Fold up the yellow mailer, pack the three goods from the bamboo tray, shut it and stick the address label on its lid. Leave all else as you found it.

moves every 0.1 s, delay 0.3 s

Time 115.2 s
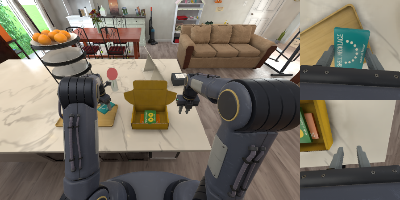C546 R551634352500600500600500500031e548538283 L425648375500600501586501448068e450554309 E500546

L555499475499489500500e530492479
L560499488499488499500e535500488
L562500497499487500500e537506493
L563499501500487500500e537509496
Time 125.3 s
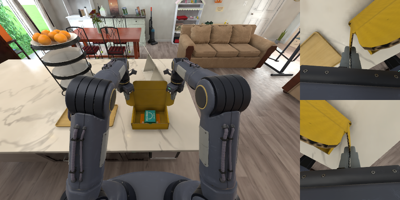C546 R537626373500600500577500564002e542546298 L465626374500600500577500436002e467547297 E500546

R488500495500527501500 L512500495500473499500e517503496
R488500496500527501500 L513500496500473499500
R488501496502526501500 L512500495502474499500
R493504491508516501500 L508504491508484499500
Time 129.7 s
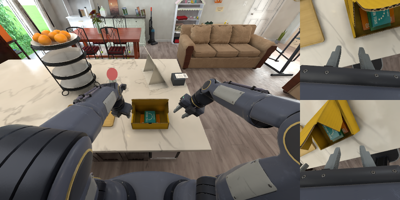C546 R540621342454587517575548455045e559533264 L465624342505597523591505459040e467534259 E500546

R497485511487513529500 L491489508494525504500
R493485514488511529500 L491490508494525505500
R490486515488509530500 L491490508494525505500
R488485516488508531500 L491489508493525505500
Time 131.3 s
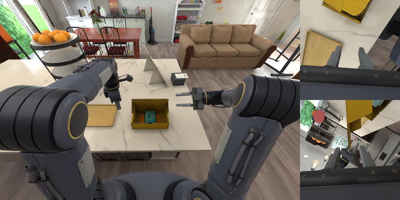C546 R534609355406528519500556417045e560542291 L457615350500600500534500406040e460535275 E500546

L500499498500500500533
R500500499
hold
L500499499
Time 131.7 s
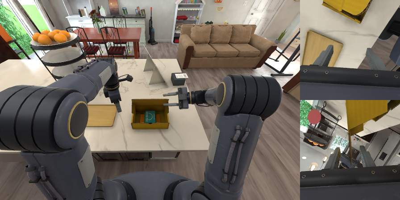C546 R519613359406529517501554416045e553543294 L457615350500600500534500406084e461535274 E500546

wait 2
R500499498500500500460
R500499498500500500460
R500499499500500500460
hold
R499500499500500500468
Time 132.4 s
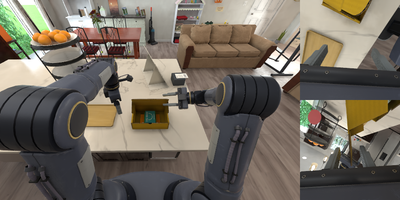C546 R519613359406529518501554416045e553543294 L457615350500600500534500406103e461535274 E500546

hold
hold
hold
R500500498502500500500 L500499499
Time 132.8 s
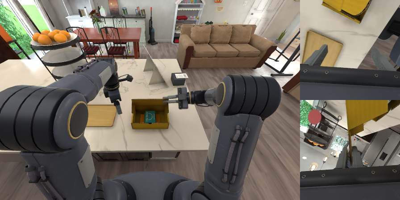C546 R519613359406529518501554416003e553543294 L457615350500600500534500406103e461535274 E500546

R500503494512500500500 L503498501499502500500
R500506490522500500500 L505497503498505500500
R500508489527500500500 L507496504497506499500
R500509490529500500500e504503506 L506496505497505499500
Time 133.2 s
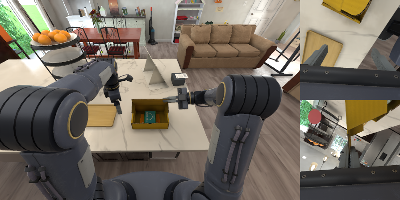C546 R519614358406527520501560420003e554543294 L458614351500600499533499406103e461536275 E500546

R500510491530500500500e502506511 L506496505497505499500
R500510492529500500500e502509514 L506496504498506499500
R500511492529500500500e503512518 L507496504498506499500
R500511492530500501500e503515522 L506496504497506500500
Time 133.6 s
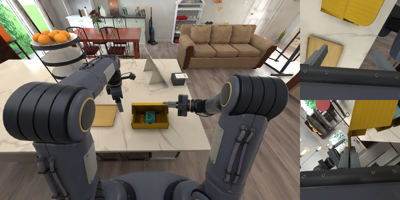C546 R519617354406519528500584446003e556543294 L460613353501600495526495404103e462537279 E500546

R500511494530500501500e502518524 L506496504497505500500
R500511495530500500500 L506496504497505499500
R500511496530500500500 L507496504497506499500
R500512497530500500500e516524523 L507496504497506499500
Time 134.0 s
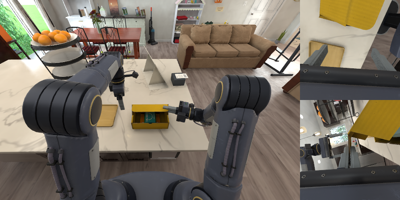C546 R519623351406503533500600490003e557550303 L463612355501600490517490402103e464539283 E500546

R499512498529500500500e528524519 L506495504498505500500
R500511499529500500500e532524516 L506496504498505500500
R500511499529500500500e529526515 L506496504497506499500
R500510499528500500500e523526513 L509497505497506499500
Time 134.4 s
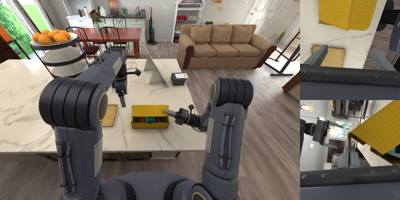C546 R519628350406489531500595532003e564559312 L466610357501599486508486401103e465541287 E500546

R500507499519500500500e516518508 L523505503496503500500
R500504498509500500500e510511504 L537513501496501500500
R500502498505500500500e509506501 L546518500495500500500
R500502498504500500500e508506501 L546519500495500500500
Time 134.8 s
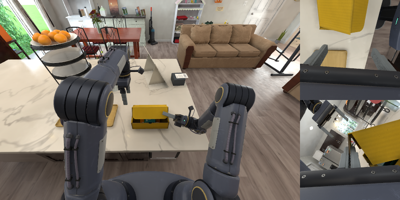C546 R519632350406478525499577564003e574568317 L472610359500598481501481402103e468544292 E500546

R500502498504500500500e505506502 L544524500495500499500
R500502498505500500500 L537528500496500499500
R499502498505500500500 L525535500497500499500
R499502498504500500500 L513540499
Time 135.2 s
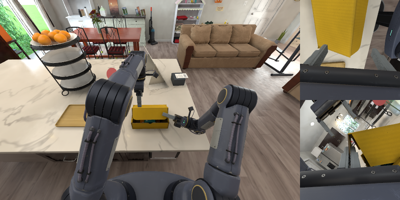C546 R519633350406476524499573568003e576570318 L491619360500597474501474403103e478552298 E500546

R499502498504500500500 L504537499
R499502498504500500500 L500528499500500500500e507510506
R499501498503500500500 L498514499e506507504
L499504499
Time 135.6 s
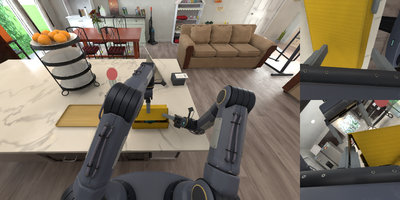C546 R519634349406475523499569572003e576572318 L498633360500596471501471404103e482557302 E500546

hold
hold
hold
hold
R499499499
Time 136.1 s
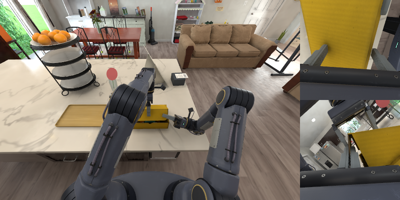C546 R519635349406475522499567574003e577573319 L498638360500596471501471404102e485559303 E500546

L498500499
hold
hold
R499499499501500500512 L498500498500499500491
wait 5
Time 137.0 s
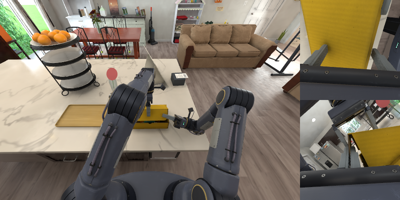C546 R519635349406474522499567574012e577573319 L498638360501596471501471404104e484559303 E500546

R508502497e510503498
R524506493499500500500e527507493
R537508489497500500500e538508487
R541507487494500500500e533505485
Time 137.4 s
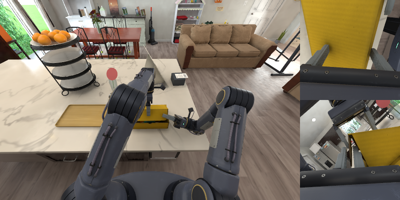C546 R519635349406474522499567574014e577573319 L498638360501596471501471404096e484559303 E500546

R540505485489500500500e527500483
R538502483484500500500e525495479
R530500485485500500500e519494482
R515500492
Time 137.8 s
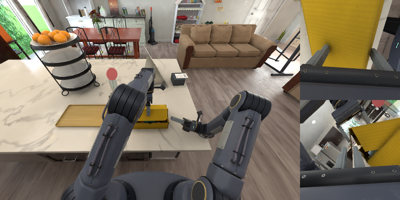C546 R537638344406477525499574568015e592575313 L498638360500596471501471404096e484559303 E500546

hold
R498499500
hold
hold
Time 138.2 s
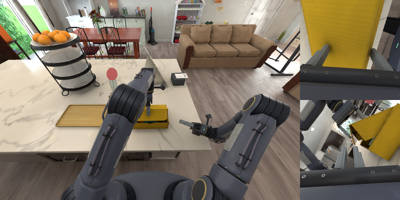C546 R545639340406480528499582557015e597574308 L498638360500596471501471404096e484559303 E500546

L499503500501500500482
L499505501504500500500
L499507501506500500500
L499507501505501500500
L499504499503501500500
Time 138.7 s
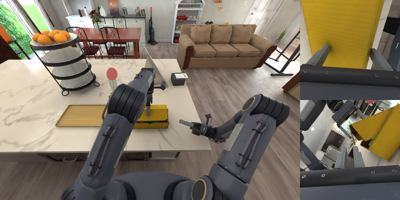C546 R545638341406480527499582557015e597574308 L498639361500596473501473404094e484558302 E500546

L499503499
L499506498505500500500
L499510496509500500500
L499511495511500500500
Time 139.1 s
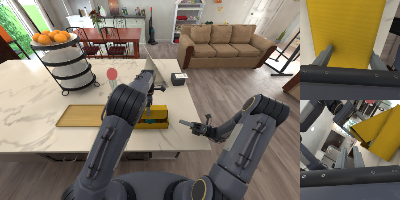C546 R545638341406480527499582558015e597574308 L498640361500598480501480402080e485556300 E500546

L499512495511500500500
L499512496511500500500
L499511497511500500500
L499507498
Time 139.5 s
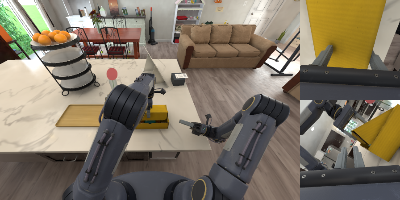C546 R545639341406480527499582558015e597574308 L498643360500600493501493400079e486551293 E500546

hold
L499502499500500500500
hold
hold
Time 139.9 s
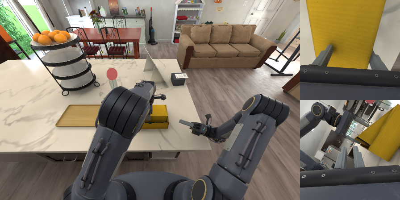C546 R545638341406480527499582558015e597574308 L498646359500600506501506400080e486549288 E500546

R499499499500500500518 L499502491499500500530
L500502483e503497491
R499499498 L500503483
R500499500499500499500 L500504489
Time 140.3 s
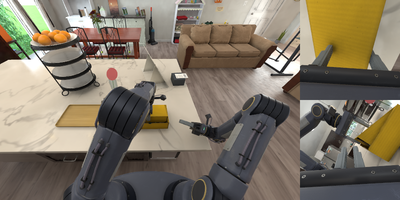C546 R545639341406480527499582557015e597574308 L498646359500600507501507400080e486549287 E500546

R506499514495502498500 L499506494
R511498527491505496500 L499508495
R515497533489507495500 L499512494
R515497534489507495500 L499513494
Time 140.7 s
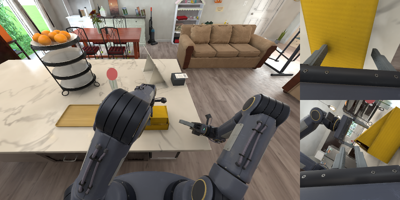C546 R545638342406481528500583556033e596573308 L498647354500600507501507400109e487547284 E500546

R515497533489507495500 L499512496
R515497533488507495500 L499511496
R516497533488507496500 L499508497
R515497532489507496500 L499505497
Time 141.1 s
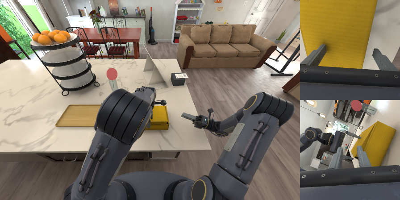C546 R551638354408491537509589544033e595570306 L498651353500600507501507400110e487548285 E500546

R515497532489507495500e490495502
R516497533489507495500e489495503 L499501497
R515497533489507495500 L499485498
R516497532488507495500 L497468501497501498500
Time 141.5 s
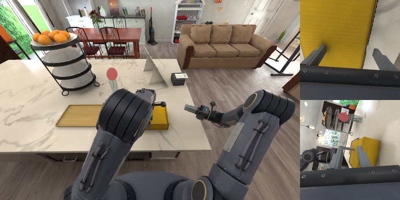C546 R559637370412506547519595524033e591566306 L498653353500600508501508400110e488549285 E500546

R516497531489507495500 L492463513497504491500e474490506
R515497531489507495500 L484472524497507485500
R515498533489508495500 L480480532497508481500
R515498532489507495500 L479486534497509480500
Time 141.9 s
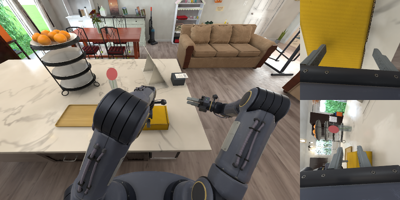C546 R566636384418521553528596505033e587565308 L497645353503600505500505400110e482545285 E500546

R517497531489507495500 L479488535497509479500
R516497531489507495500 L479488535498509479500
R516497531489507495500 L478488534498509479500e467527540
R514497528489507496500 L480488531497509480500
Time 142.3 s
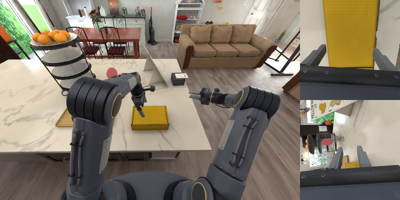C546 R573635397425534556533594489033e585567311 L491637365526596499490502401110e468546295 E500546

R509498518 L486492520498505487500
R502499506498502499500
L501498497501500499500
R500498497
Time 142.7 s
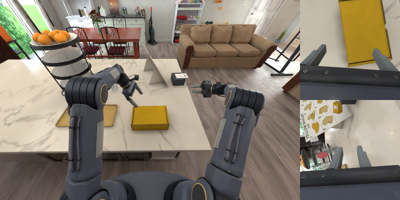C546 R580635410433548556538588470033e582572316 L482632380553584490477503403110e453557312 E500546

L500500499500500500500
hold
L499500499
hold
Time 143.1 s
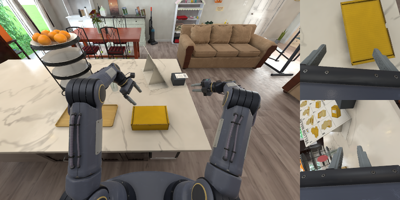C546 R581635411434550556538587467033e582573317 L481631382557582489476504403110e451559314 E500546

B500498501
B498491505
B495481510
B493471516
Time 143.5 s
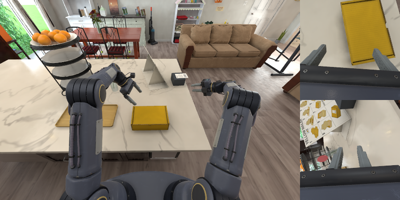C546 R581635411434550556538587467033e582573317 L481632382556582489476503403110e451559314 E500546

B491463521
B489455525
B488447529
B487441532
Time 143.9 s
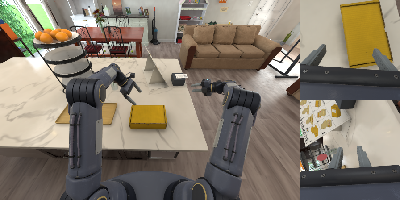C546 R581635411434550556538587467033e582573317 L481632382556582489476503403110e452559313 E500546

B486437535
B485433538
B485432538
B485432538
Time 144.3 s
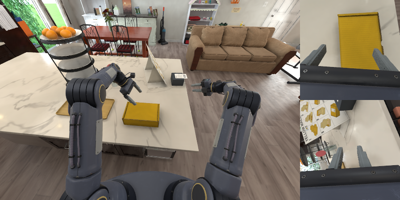C546 R581635411434550556538587467033e580573317 L481632382557582489476503403110e449559315 E500546

B485435536
B486438534
B487442532
B488447529
